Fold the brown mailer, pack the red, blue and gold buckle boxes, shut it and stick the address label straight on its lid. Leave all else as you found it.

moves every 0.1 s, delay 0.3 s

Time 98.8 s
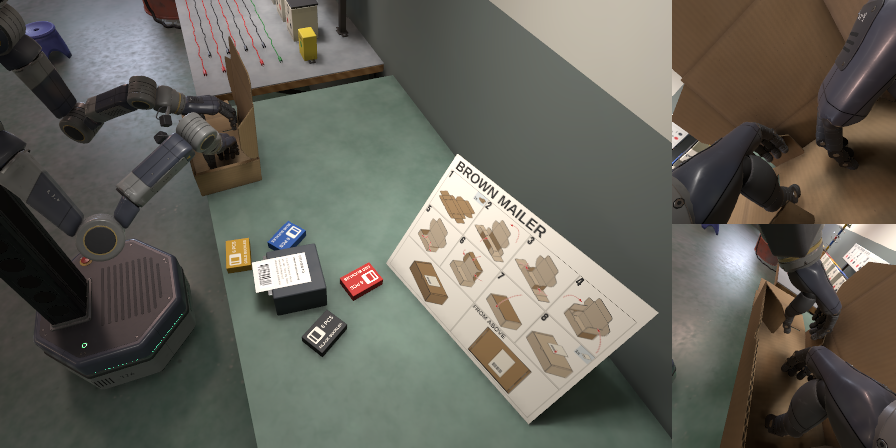C550 R421704473501600500502500600067t515507624i521589625m505589625r488591622l472591608e377679391 L421699504531593518413535465047t515485624i521422625m504425625r488422622l473419609e316696511

Lm500494501
Lm500493501
L499497501m500492501
L489481501
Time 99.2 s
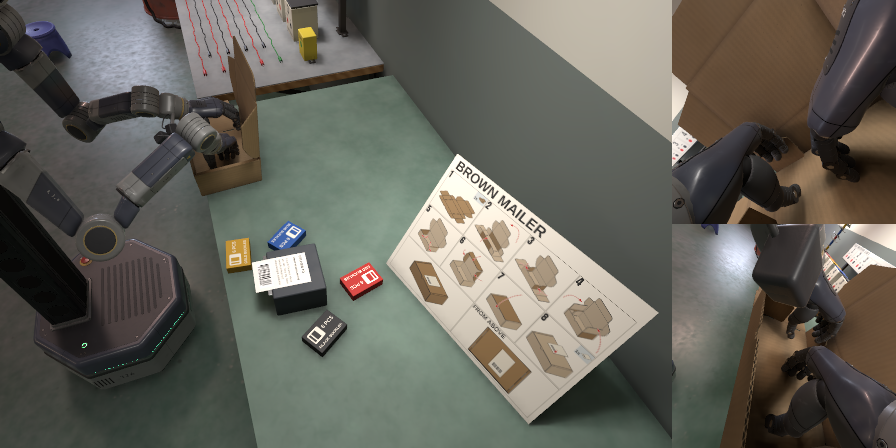C550 R421704473501600500502500600067t515508624i521589625m504589625r488591622l472591608e377679391 L422699504533592521415538465045t515485624i521422625m504426625r488422622l473419609e317696511

L479465502m501492501
L475461505500501501500m501498501
L475464508500503501500m500502500
L475478512499509500500m500504499
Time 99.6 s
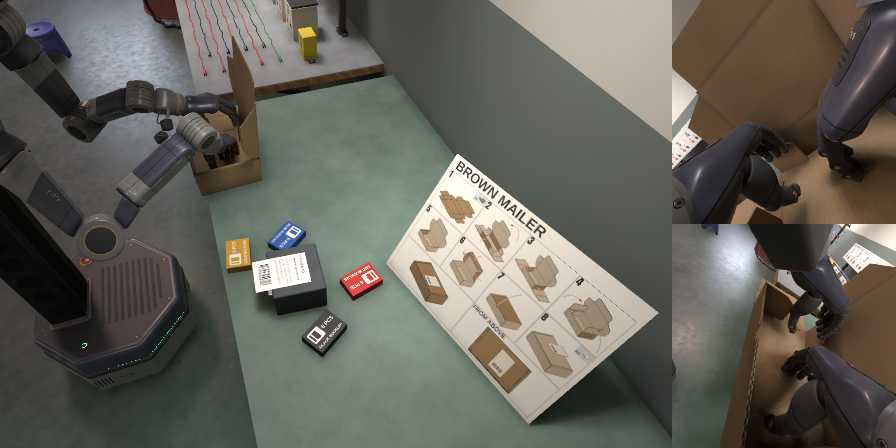C550 R421704473501600500502500600067t515508624i521589625m504589625r488591622l472591608e377679391 L417691504533592520415538465049t515484624i521422625m504419626r488422622l473419609e317696511

L475492514499514498500
L474499514499517497500m500502500
L474501514498517498500
L474502514498517498500
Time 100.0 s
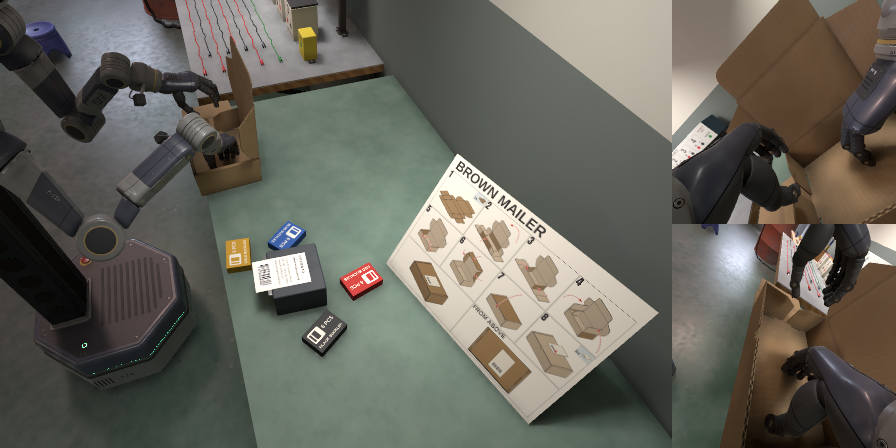C550 R421704473501600500502500600067t515508624i521589625m504589625r488591622l472591608e377679391 L406680509536592515411539476048t515484624i521422625m504421625r488422622l473419609e311697512

L474502515499517497500
L474502514499517497500
L474502514498517497500
L476503514498517497500
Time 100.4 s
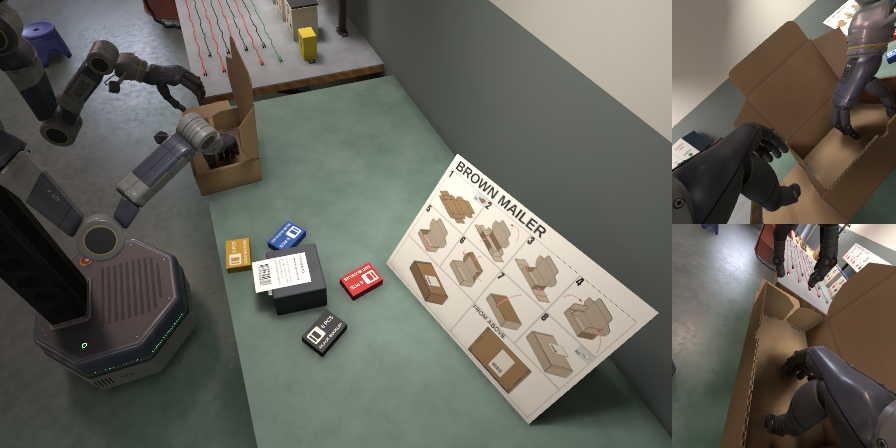C550 R421704473501600500502500600067t515508624i521589625m504589625r488591622l472591608e377679391 L395681515543590503410543499047t515484624i521422625m504422625r488422622l473419609e294699509

L478506515498517497500
L480512518497516494500
L482517521496515491500
L484520523496514490500
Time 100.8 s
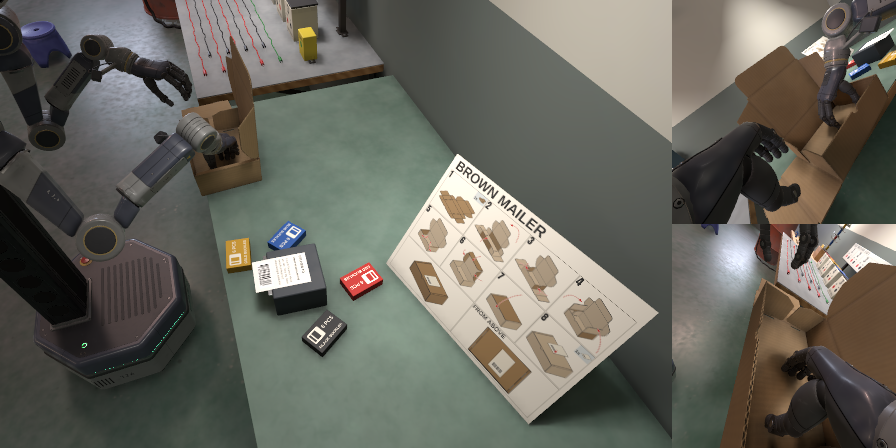C550 R421704473501600500502500600067t515508624i521589625m504589625r488591622l472591608e377679391 L384682521546588489414547520047t515484624i521422625m504422625r488422622l473419609e289699504

L486521523496514490500
L486520523495514490500
L487518522496513491500
L492511513498508495500
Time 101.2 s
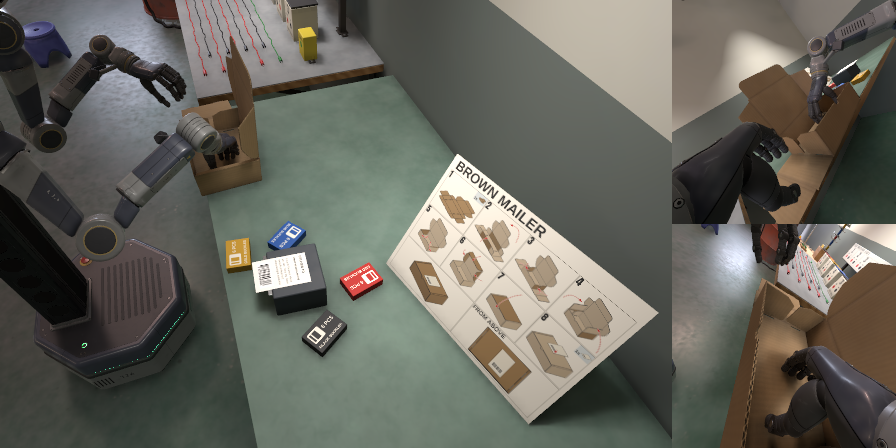C550 R421704473501600500502500600067t515508624i521589625m504589625r488591622l472591608e377679391 L377690530555579473428561534047t515484624i521422625m504422625r488422622l473419609e290698502

L498504504
hold
hold
L500500499500500500500
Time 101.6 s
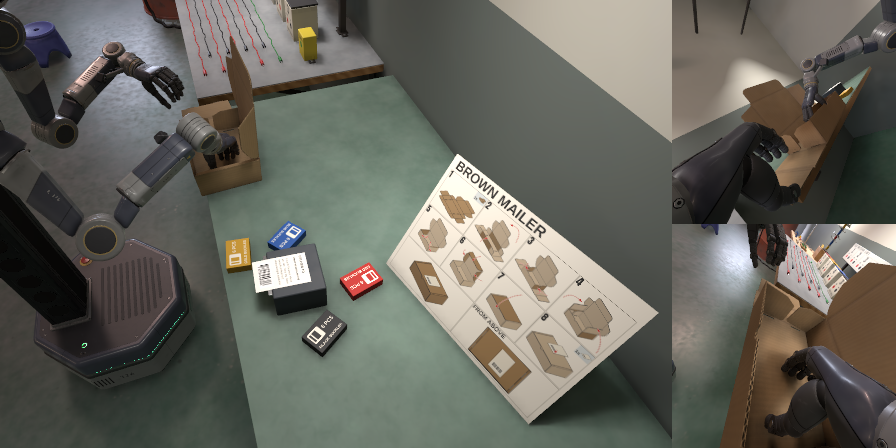C550 R421704473501600500502500600067t515507624i521589625m504589625r488591622l472591608e377679391 L373695536557573463439568540047t515484624i521422625m504422625r488422622l473419609e295699506

hold
L501506500
R499510497 L503516500
R499509498 L504523501
L503525501
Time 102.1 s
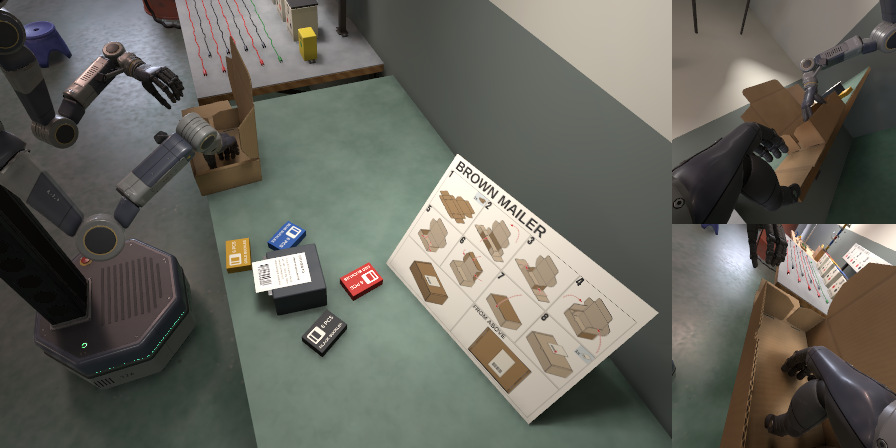C550 R421704473501600500502500600067t515507624i521589625m504589625r488591622l472591608e377679391 L373696536557573463439568540047t515484624i521422625m504422625r488422622l473419609e295699506

L506519501
L512509500
L516502499
L517500498
